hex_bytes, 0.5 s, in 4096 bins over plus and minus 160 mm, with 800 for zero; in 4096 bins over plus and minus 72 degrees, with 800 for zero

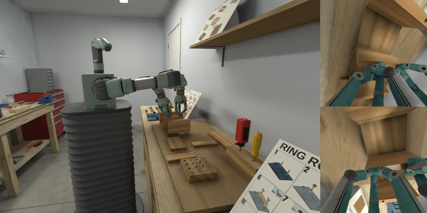R 150 320 1126, 1 100 0, -88 1 47, 0, tips 0 -5 143, 6 2 144, -3 3 144. L 60 325 1106, 33 94 8, 42 -22 88, 20, tips 0 -12 137, -23 -4 132, -3 19 140. Base. Camera 462, 0 22 97, 100 1 0

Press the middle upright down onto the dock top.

8038037FD800800800C578007348D98C485B96D73F85C96B8027FD7FD7FD802801FFF8008067F38008008007F88097F4800800800
